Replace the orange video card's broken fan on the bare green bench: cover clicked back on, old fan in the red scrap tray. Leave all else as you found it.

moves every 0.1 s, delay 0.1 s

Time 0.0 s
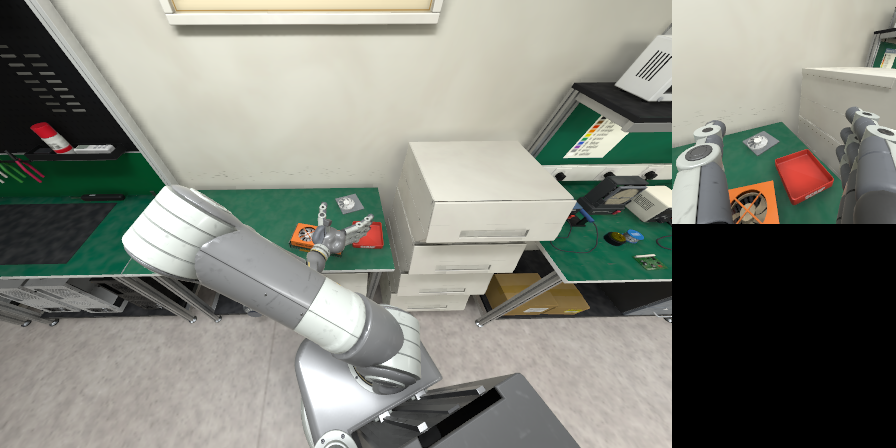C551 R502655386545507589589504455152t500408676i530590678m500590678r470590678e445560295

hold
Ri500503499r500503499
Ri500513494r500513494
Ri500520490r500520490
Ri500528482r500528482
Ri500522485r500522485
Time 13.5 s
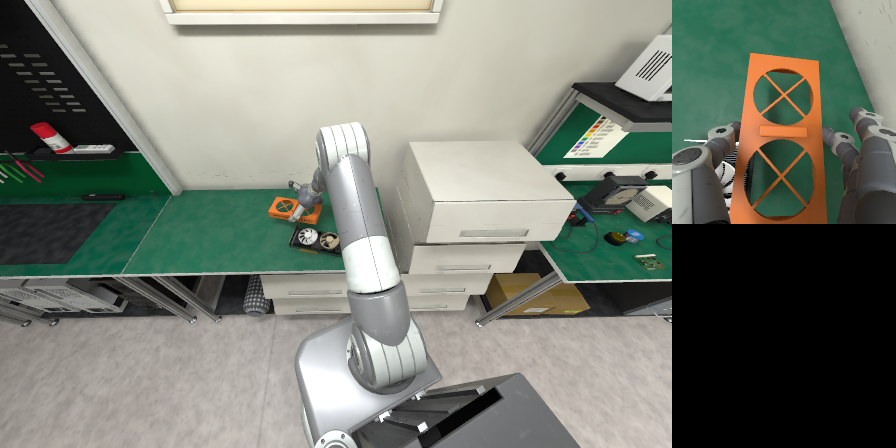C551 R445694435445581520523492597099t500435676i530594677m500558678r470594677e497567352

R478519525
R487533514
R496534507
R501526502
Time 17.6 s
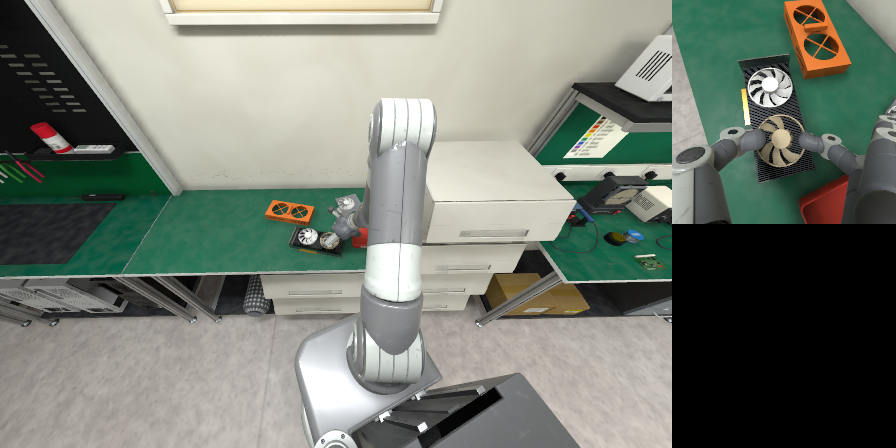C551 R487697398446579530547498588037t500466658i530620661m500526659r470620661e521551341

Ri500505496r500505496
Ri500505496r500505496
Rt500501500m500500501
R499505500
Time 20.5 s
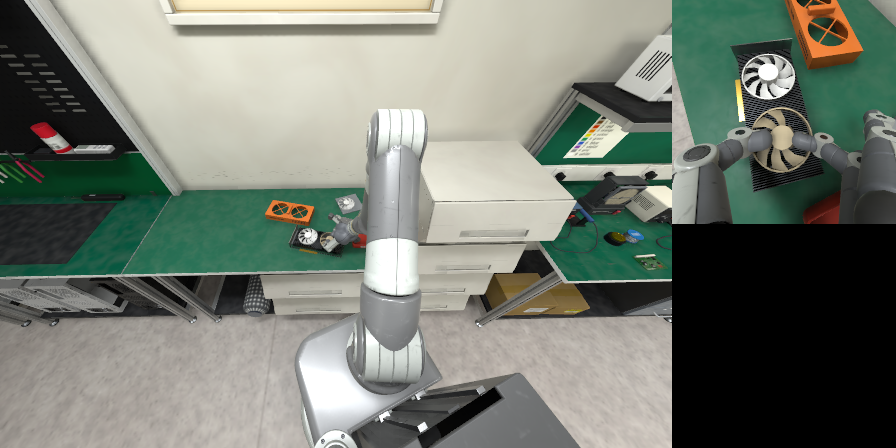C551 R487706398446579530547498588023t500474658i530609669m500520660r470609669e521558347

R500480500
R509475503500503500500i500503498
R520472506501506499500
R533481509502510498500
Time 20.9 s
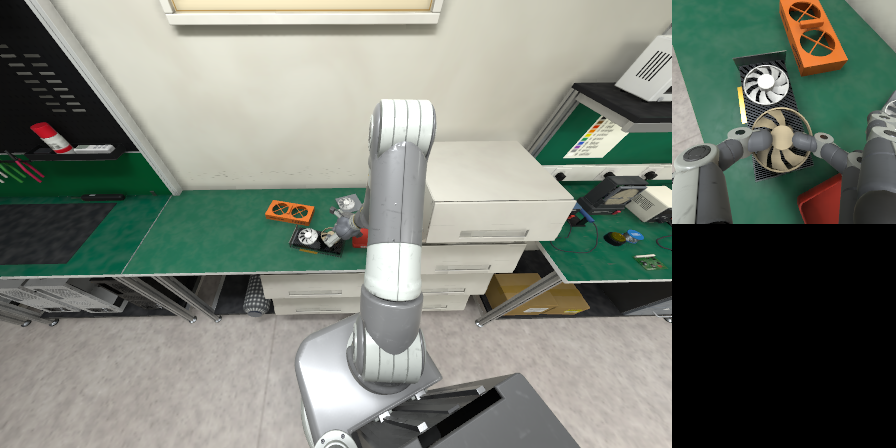C551 R490696399448579533550497587023t500474658i530614666m500520660r470609669e521551341

R544493511502513498500i500502498r500501499
R549500514503514498500
R550501514503515497500
R549501513503515497500
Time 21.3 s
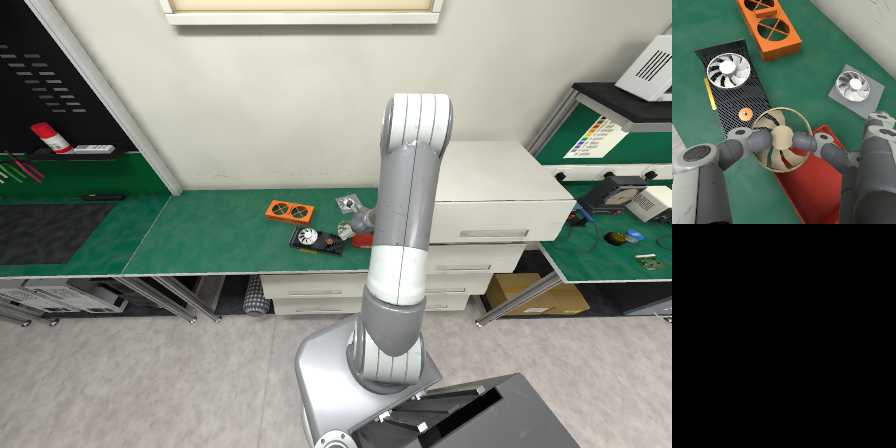C551 R509693404458579545566492575023t500474658i530613667m500520660r470609668e525547337

R547501513503515497500i500504497m500496498r500499501
R544506512503513498500i500503497r500498502
R536511510503511498500
R523514506502507498500i500502498r500497502
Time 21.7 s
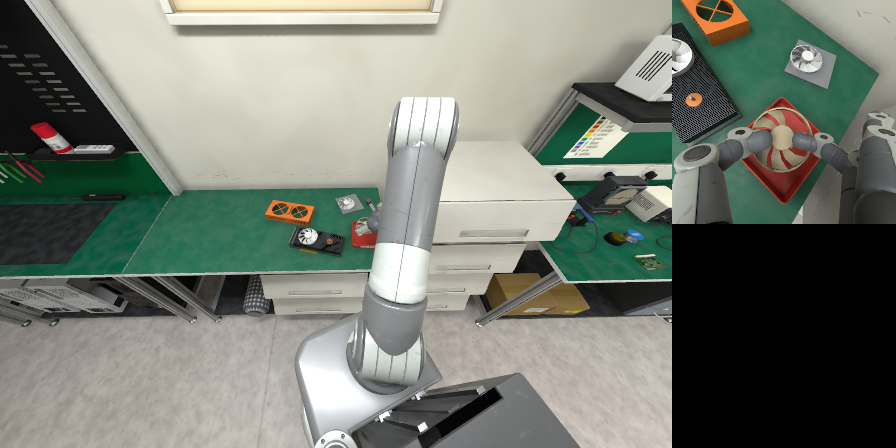C551 R530695410471578555579487559023t500474658i530612668m500520660r470609669e529549339

R508514502i500504497r500498501
R501509501500501499500
Rm500497499r500501499
Ri500506496r500502499
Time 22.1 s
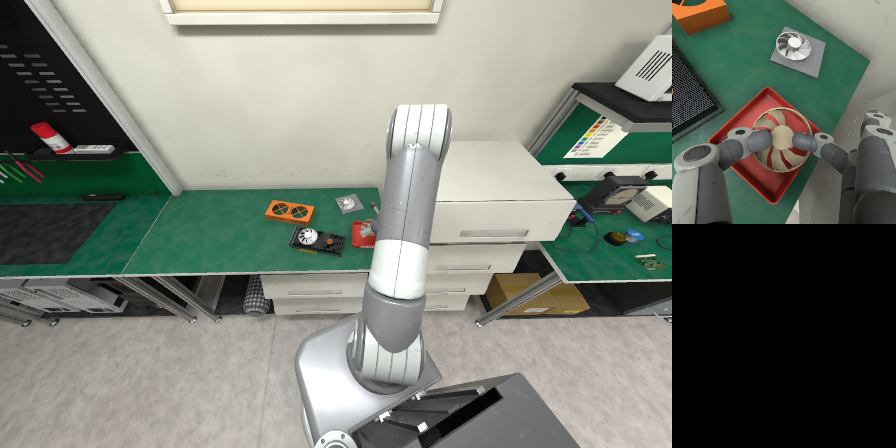C551 R534700411475578557582486556023t500474658i530611669m500520660r470606670e530554343

Rr500503498
hold
hold
R499504499
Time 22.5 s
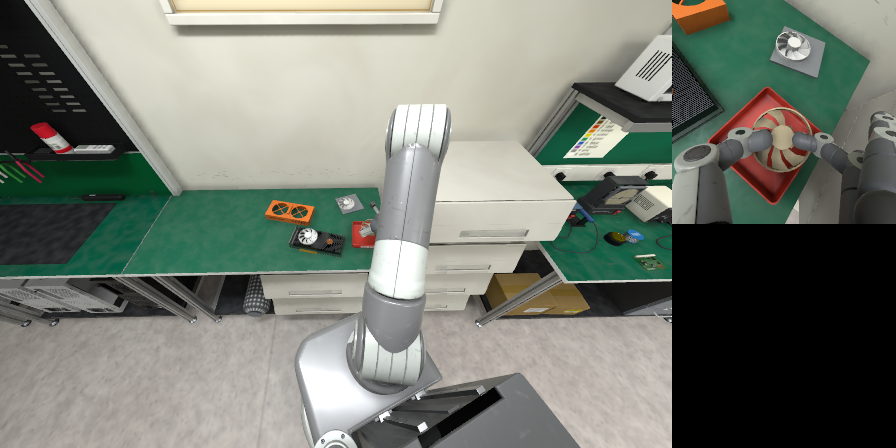C551 R534700411475578557582485556023t500474658i530615665m500520660r470609669e530554343

R499509499500500501500
R499517500e505513511
R499522500e505517514
R500521500
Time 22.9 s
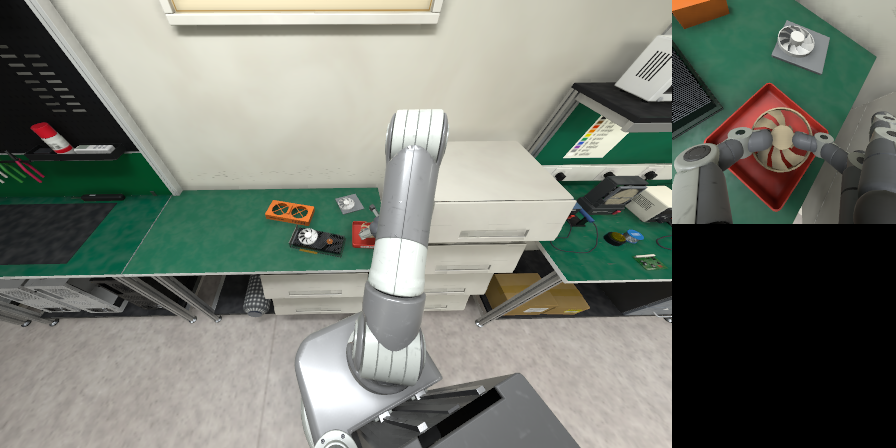C551 R534705411474578557582486556023t500474658i530616665m500520660r470609668e531557346

R500517500
R500511499
R501507500t500502500m500497499r500501500
R501504500t500501500m500499500r500501500
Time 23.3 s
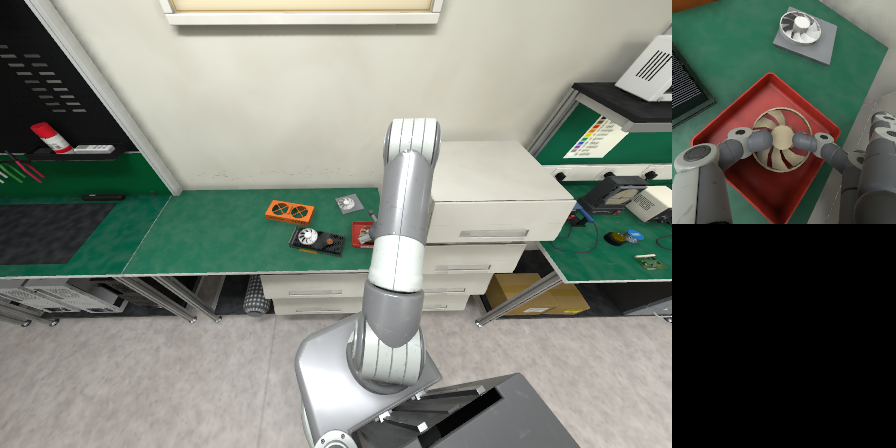C551 R534712411474578557582486556023t500474658i530616665m500520660r470609668e531563351

Rt500499500m500501500r500499500
Rt500497500m500502500r500499500
Rt500496500m500504500
Rt500493500i500504497m500509500r500507496
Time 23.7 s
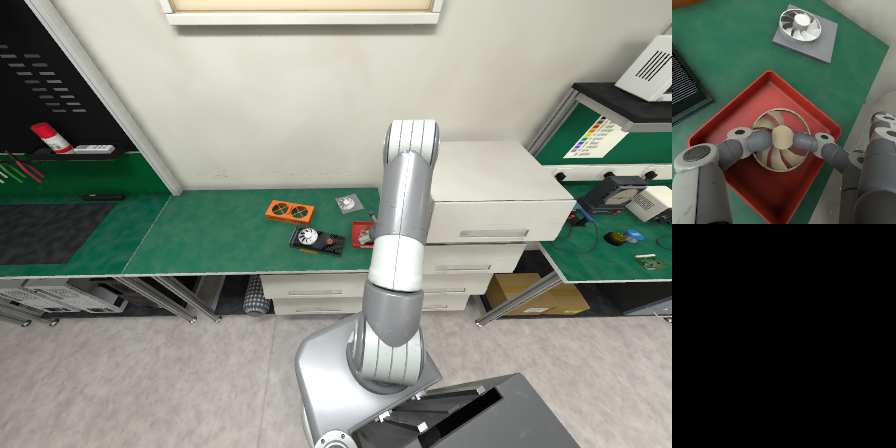C551 R534713411474578557582486556025t500473658i530616665m500521661r470609668e531564352

Rt500496500i500506495r500510493
R500499500t500500499i500507494m500503500r500511492
R500494500t500498500i500505495m500503500r500508493
R500486500i500504497m500502499r500506495
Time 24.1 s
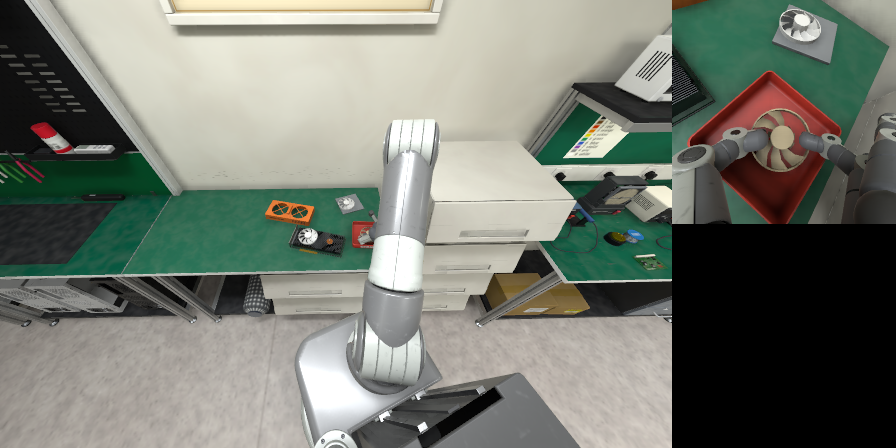C551 R534712411474578557582486556036t500469658i530622660m500529661r470620661e531564351

R500473500t500498500
R499463501r500502498
R495458507499499501500r500501499
R491459517
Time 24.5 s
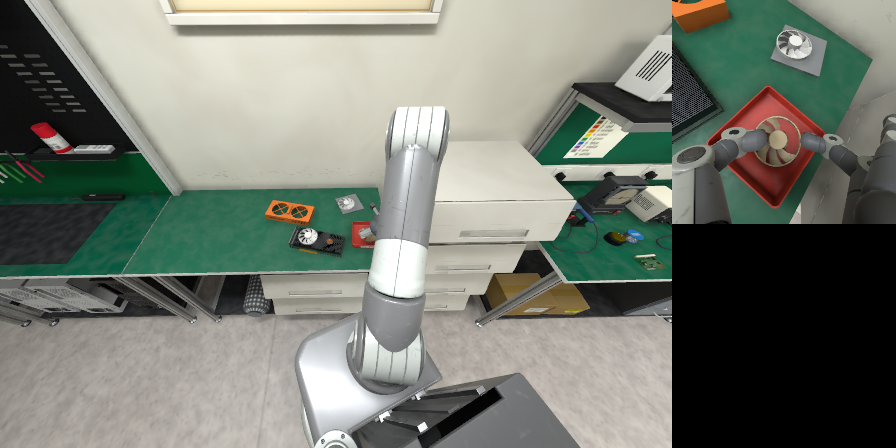C551 R533699412474578557582486555040t500467658i530624657m500531660r470624658e530555344

R486474531499497502500e499490490
R479490542498496503500e501507507
R477500548498496503500
R477502548499496503500
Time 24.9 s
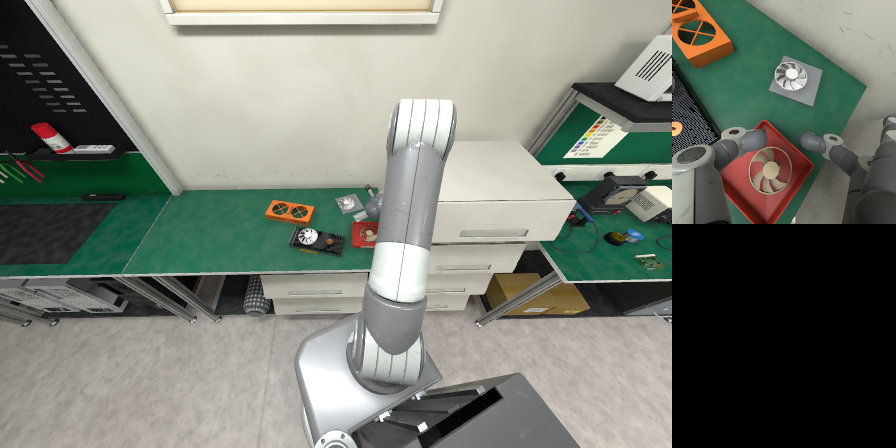C551 R526690427469578554580490560040t500467657i530624657m500531660r470625657e529550340

R477502546499496503500
R477502546499496503500
R477504547499496503500
R478507545499497503500
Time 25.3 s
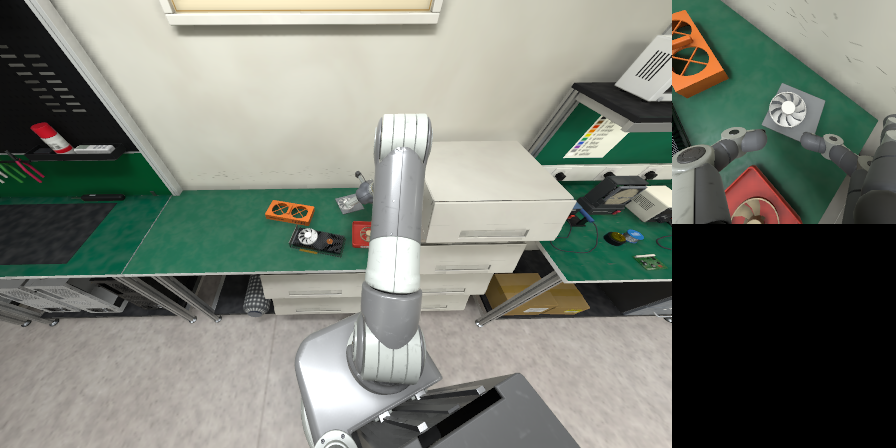C551 R516691448462578550576496565040t500467657i530624657m500531660r470625657e525561350

R482517535500498502500
R488526524501498501500
R494524512501499501500
R499517503
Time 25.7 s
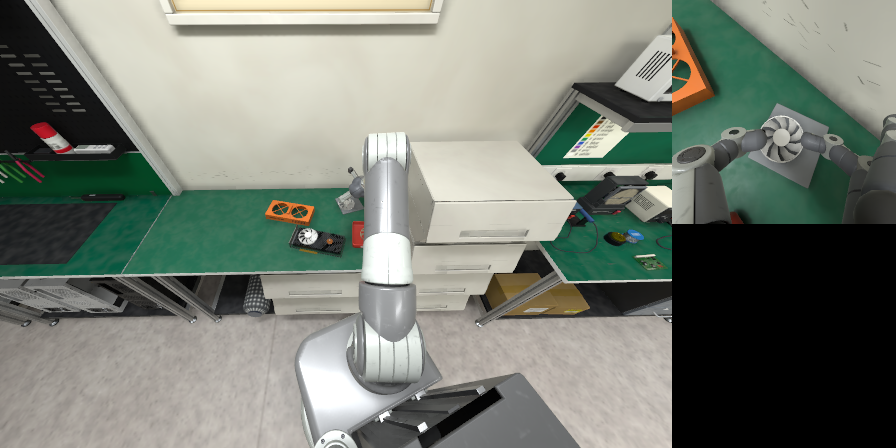C551 R509699461458578547573498568040t500467657i530624657m500531660r470625657e522575359

R501508499
hold
hold
R500500500
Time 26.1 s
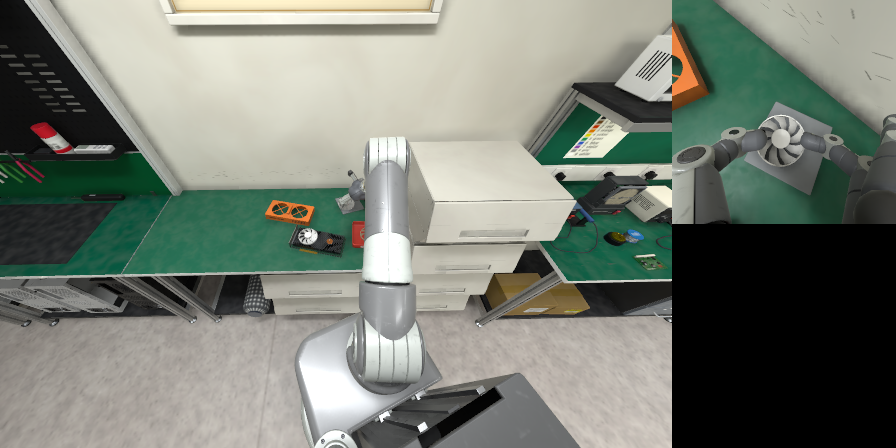C551 R509702462458577548573498568040t500467657i530624657m500531660r470625657e523579361

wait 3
R499506500t500502500m500498500r500499501
R499512501t500504499i500495505m500495498r500494505
R499519502t500501500i500501500m500499500r500501500
R499522501t500502501i500501499m500498501
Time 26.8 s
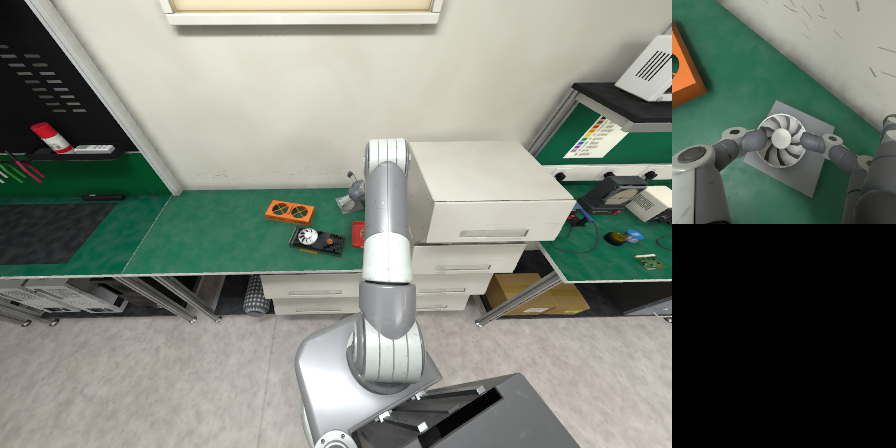C551 R509705462458577548573498568037t500468657i530624658m500529659r470623658e523581362

R499518500t500501500i500501499m500499500r500501499
R500511500t500501501i500501499m500499501r500501499
R501504500t500501499i500501499m500497499r500499501
Rt500499500i500503497m500500501r500501499
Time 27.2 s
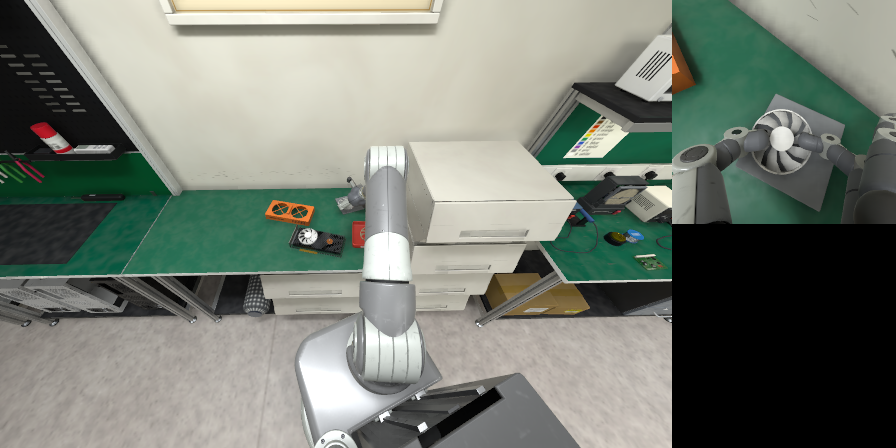C551 R508713462458577548573498568034t500470658i530622660m500527660r470623658e524586364

Rt500501500i500503497
R500500500t500505500i500503497m500496500r500501499
Rm500495500
Rm500495500
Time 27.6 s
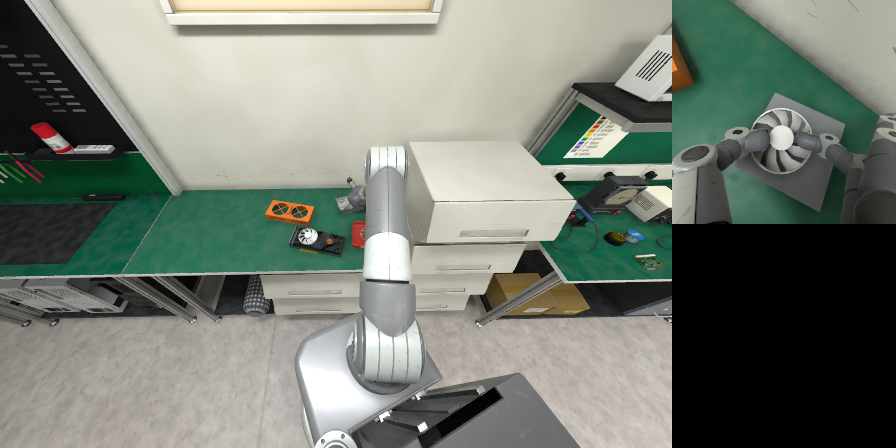C551 R508713462458577548573498568030t500472658i530621660m500525660r470624657e525587364

Rt500503500m500495500
Rt500499500i500503497m500498499
Rt500501499i500501499m500496498r500496504
Ri500497502r500493506
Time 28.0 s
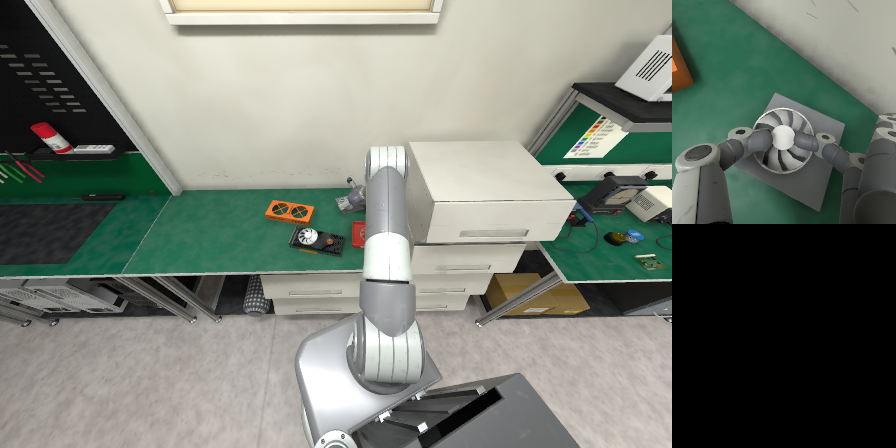C551 R508713462458577548573498568025t500474658i530621660m500522660r470625657e524587364

Rt500503498i500496503m500495498r500493506
Rt500503499i500496503r500492506
Ri500499501r500492506
Rt500503499i500499500m500494498r500492506
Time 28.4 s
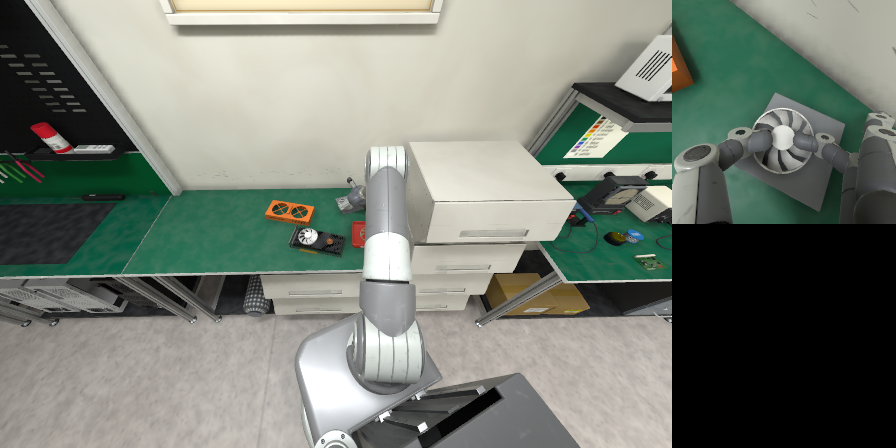C551 R508713462458577548573498568024t500474657i530612667m500521660r470616664e524587364

R500497500t500504499i500499501r500492505
R499492500i500497502r500492505
R499482500i500493504r500492505
R500470500i500495503r500492505
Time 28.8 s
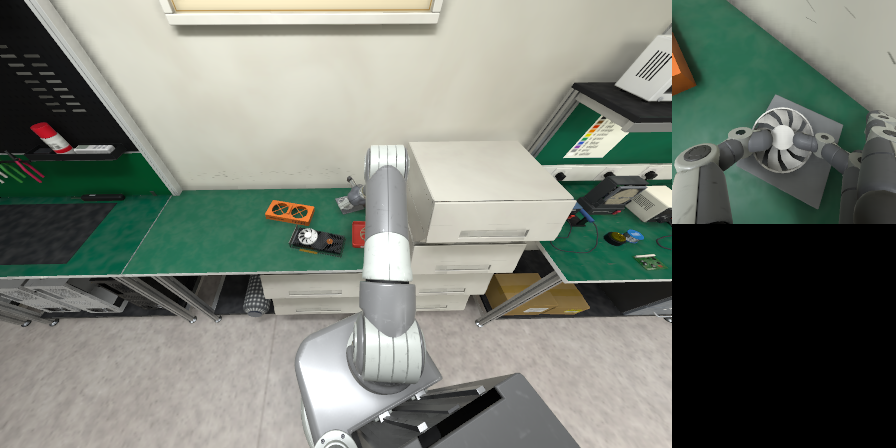C551 R508711462458577548573498568023t500474658i530610669m500521660r470608669e524585364

R499461496t500504498i500496502r500492505
R496456489500498500500i500495503r500493504
R492463476499496500500
R488479462499494500500
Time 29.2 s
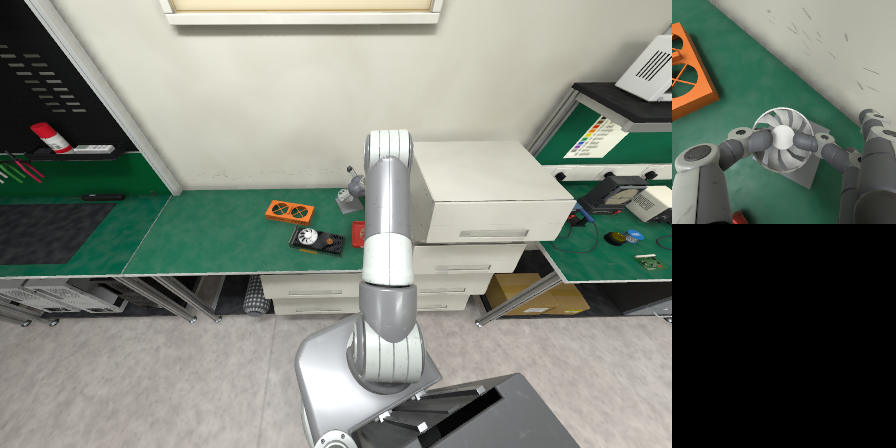C551 R507693459457577547572498569023t500474658i530603673m500521660r470599675e522573358

R484493453500493500500e500473481
R483500450500492500500
R483502449499492500500
R483502450499492501500
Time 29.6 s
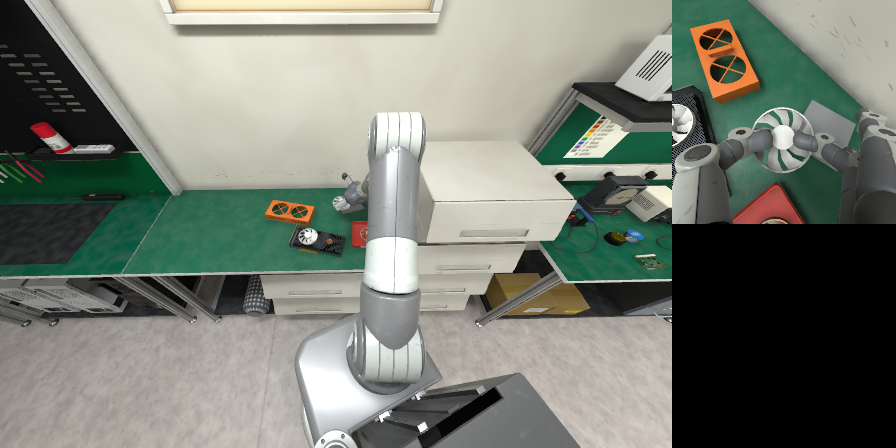C551 R500690438453577543565497576023t500474658i530601674m500521660r470598675e522560349

R483502450499492501500
R483502449499491500500
R483502450499491500500
R483503450499492501500
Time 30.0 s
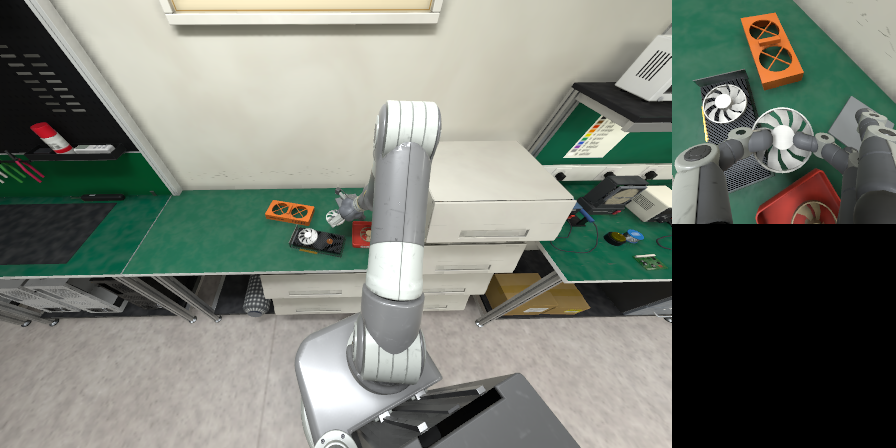C551 R493691415448577537555497583023t500474658i530601674m500521660r470598675e524552342

R486511456499493501500
R489523468499495500500
R494527482499497500500
R497522494
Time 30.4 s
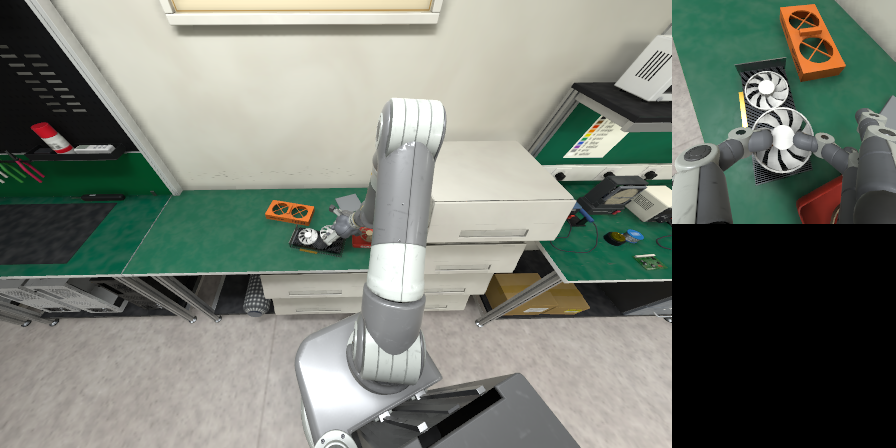C551 R487697399445577532548498588023t500474658i530601674m500521660r470598675e525551341

R499513498
hold
hold
hold
hold
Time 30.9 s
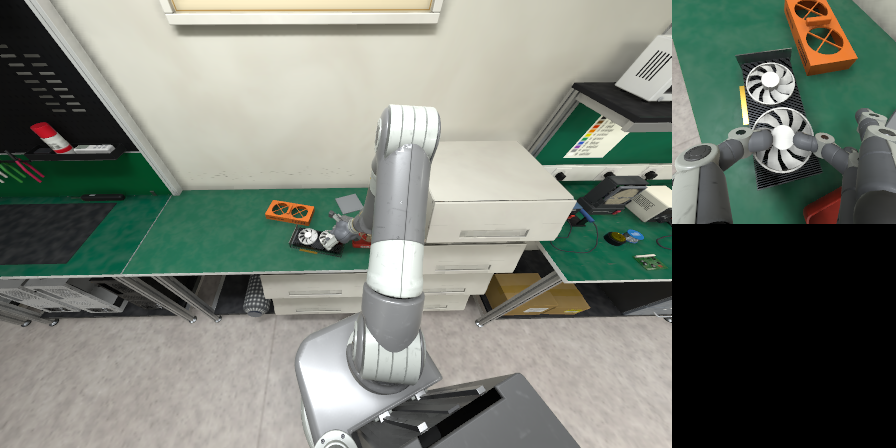C551 R486702398445577531547499588023t500474658i530601674m500521660r470598675e525555345

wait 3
R501501500
R501503501
R501505501
R501505500
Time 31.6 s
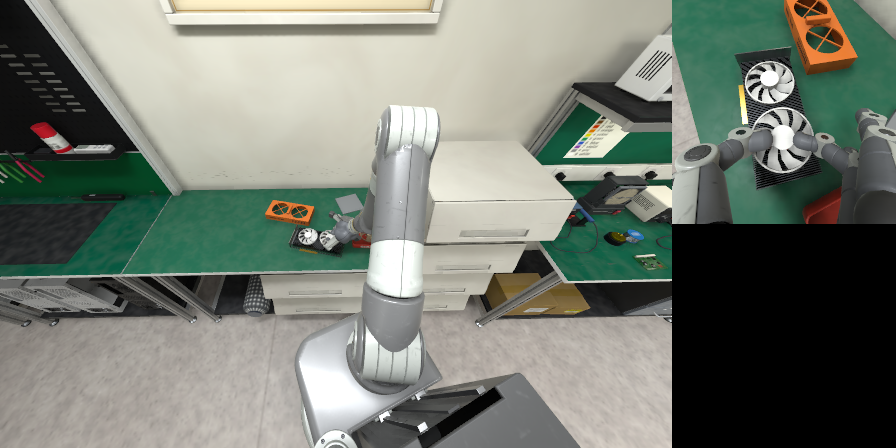C551 R487703398445577531547499588023t500474658i530601674m500521660r470598675e525555345

R500505500
R500505500
R500505500
R500505500
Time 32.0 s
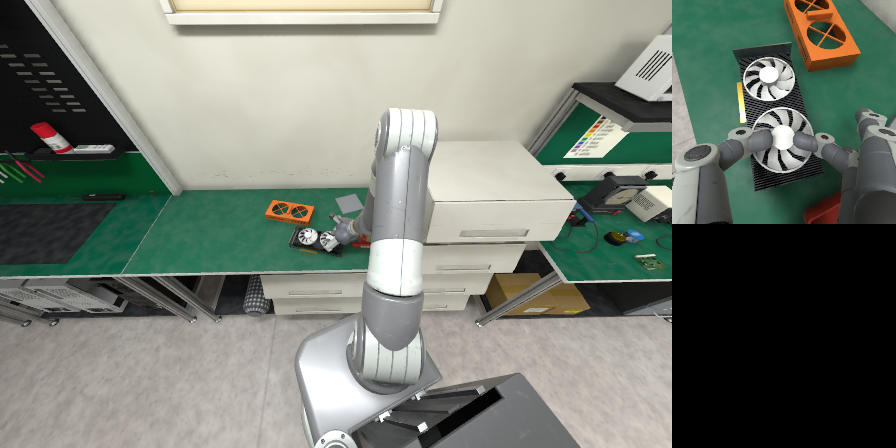C551 R487705398445577531547499588023t500474658i530601674m500521660r470598675e526557347

R500504500
hold
hold
hold
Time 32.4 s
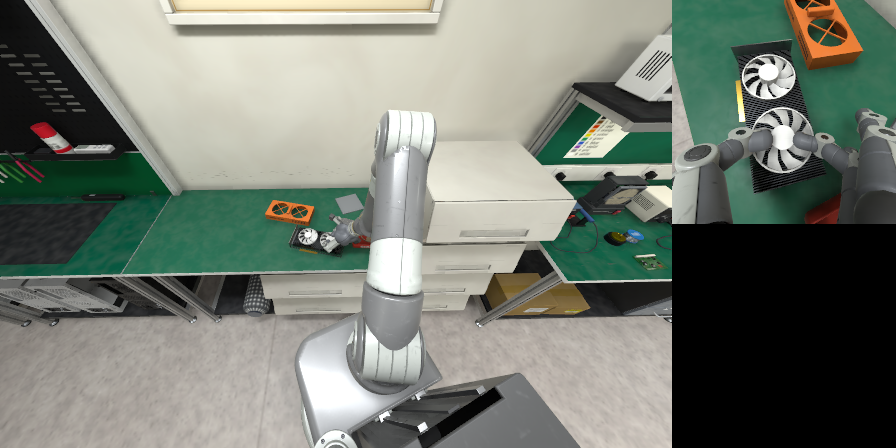C551 R487707398445577531547499588023t500474658i530601674m500521660r470598675e526559348

Rt500502499m500497499
Rt500500499m500499500
Rt500498500m500502500
Rt500497500m500503500
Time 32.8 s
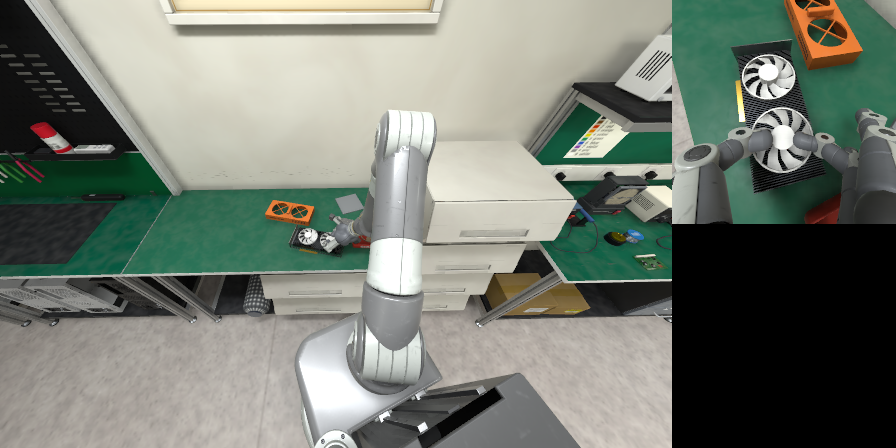C551 R487707398445577531547499588024t500474658i530601674m500521660r470598675e526559348

Rt500495500m500505500
Rt500497500i500510494m500505500r500511494
Ri500514491r500516490
Ri500518488r500520487
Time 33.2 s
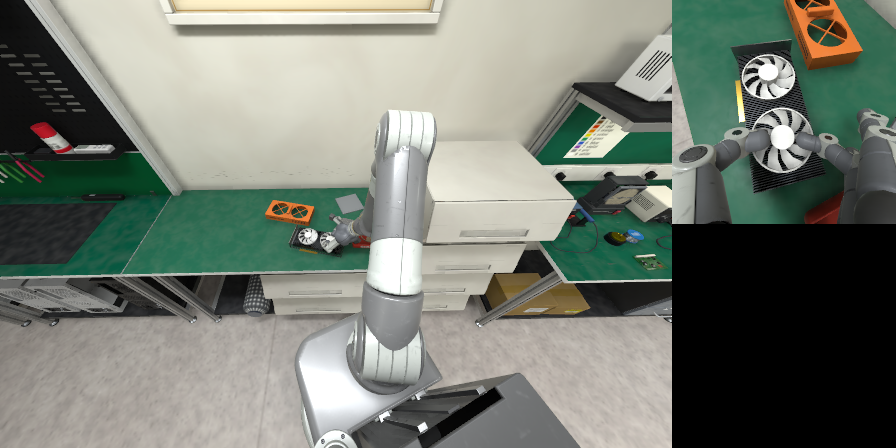C551 R487707398445577531547499588032t500471658i530605672m500526660r470603673e526559348

Ri500514489r500516488
Ri500510492r500511491
R500497500t500496501i500506495m500504500
R500491500i500504497r500505496
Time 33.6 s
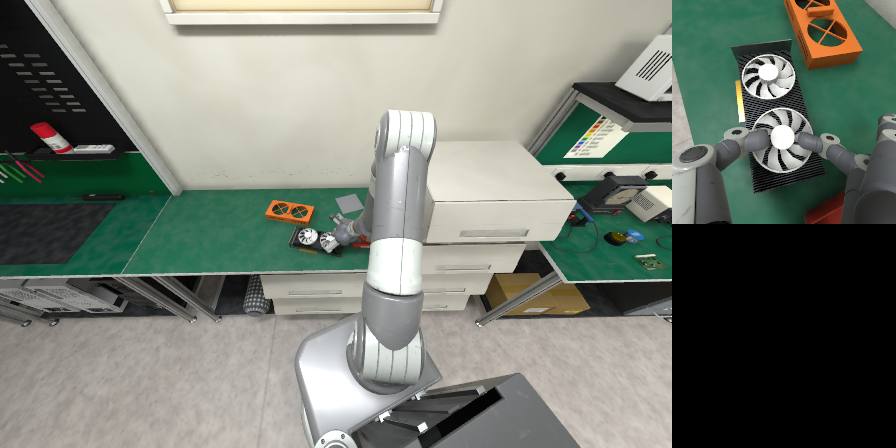C551 R487706398445577531547499588034t500470658i530622659m500527660r470620661e526559348

R500479500t500493501m500508501
R499466501t500492507m500514514
R491464508501498500500t500481517m500521518
R477474521501496499500t500474516i500502498m500519513
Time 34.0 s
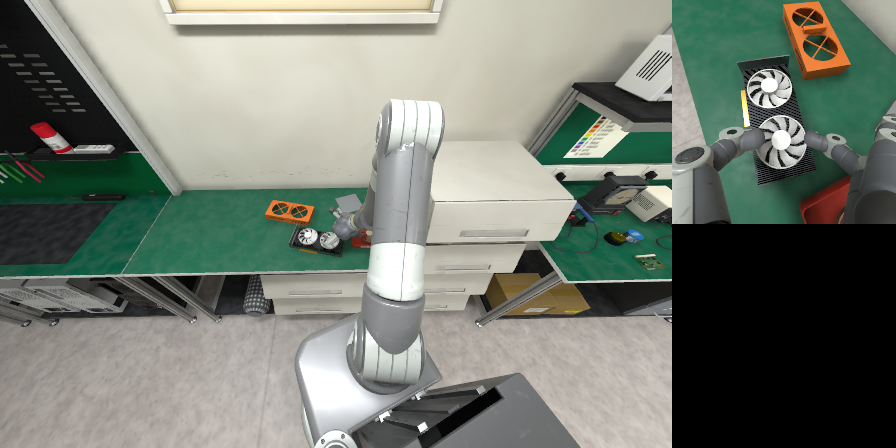C551 R486695399445577531547498588054t500462662i530623659m500540669r470624658e524552342

R466487532501495499500t500470511m500523505
R462496537501495499500t500474503m500523501
R462500537501495498500t500484500
R461500536501494498500t500492499m500510500
